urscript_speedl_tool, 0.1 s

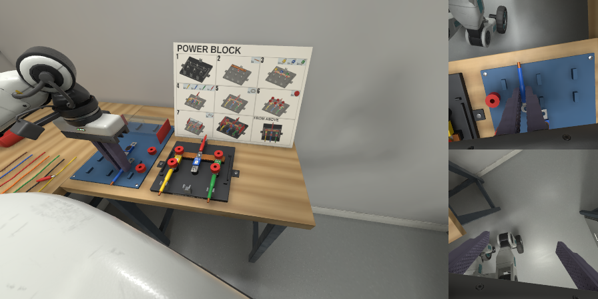R 408 179 16, 0 100 0, 69 0 -73, 128. L -295 345 272, 0 100 -1, -99 0 16, 10. Base. Camera 365, 0 71 70, 100 0 0

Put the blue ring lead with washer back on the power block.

speedl(in_tool([0.000, 0.000, 0.000, 0.00, 0.00, 0.00]), a=5) # right
rq_move(0) # right
speedl(in_tool([0.000, 0.000, -0.014, 0.00, 0.00, 0.00]), a=5) # left
rq_move(255) # left
set_base([0.000, 0.000, 0.00])
